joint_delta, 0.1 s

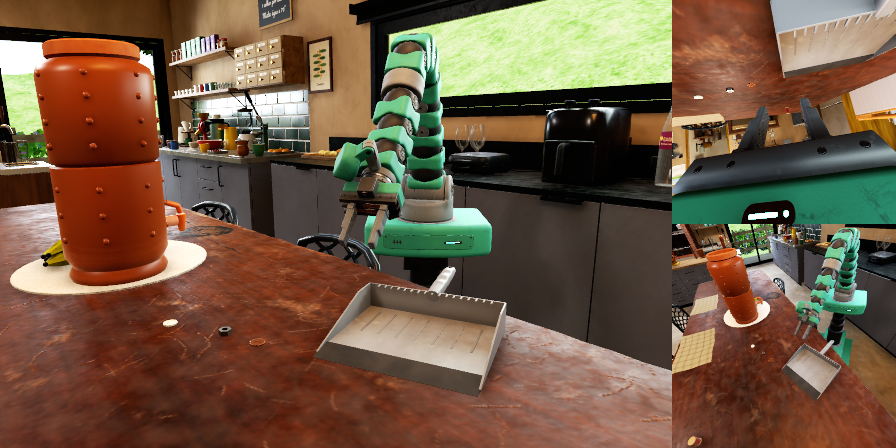R joints 12 9 0 28 16 -4 -12, 693 -156 136, 74 -22 -63, 28 96 0, 44. Torso joints 242. Camera 1514 -84 349, -97 -13 -22, -13 99 -2

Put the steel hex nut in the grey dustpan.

R531516534474441523461500
